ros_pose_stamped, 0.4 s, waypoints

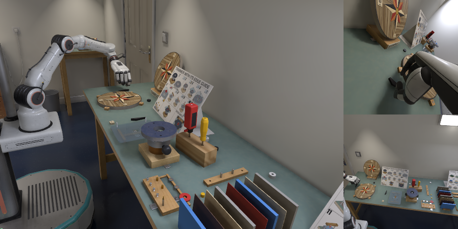R 661 246 860, 2 -9 -100, 27 -96 9, 12, tips 24 43 155, 25 90 157, 9 62 105, -14 57 94, -30 55 85. Base. Camera 141 -1448 1434, 44 80 -41, 89 -46 4
pose: {position: {x: 0.6613, y: 0.2459, z: 0.8600}, orientation: {x: 0.990, y: 0.135, z: 0.006, w: 0.046}}
gripper: {position: 0.0119}
thumb: {thumb_x: 0.0240, thumb_y: 0.0429, thumb_z: 0.1549}
index: {index_x: 0.0248, index_y: 0.0904, index_z: 0.1571}
middle: {middle_x: 0.0092, middle_y: 0.0619, middle_z: 0.1047}
ring: {ring_x: -0.0144, ring_y: 0.0572, ring_z: 0.0940}
little: {little_x: -0.0301, little_y: 0.0551, little_z: 0.0851}
base: {forward: 0.0000, left: 0.0000, turn_left: 0.000}

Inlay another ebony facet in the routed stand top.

pose: {position: {x: 0.6736, y: 0.2686, z: 0.8478}, orientation: {x: 0.995, y: 0.091, z: 0.006, w: 0.044}}
gripper: {position: 0.0116}
thumb: {thumb_x: 0.0240, thumb_y: 0.0425, thumb_z: 0.1549}
index: {index_x: 0.0248, index_y: 0.0896, index_z: 0.1569}
middle: {middle_x: 0.0092, middle_y: 0.0620, middle_z: 0.1047}
ring: {ring_x: -0.0141, ring_y: 0.0574, ring_z: 0.0936}
little: {little_x: -0.0299, little_y: 0.0555, little_z: 0.0846}
base: {forward: 0.0001, left: -0.0001, turn_left: 0.000}
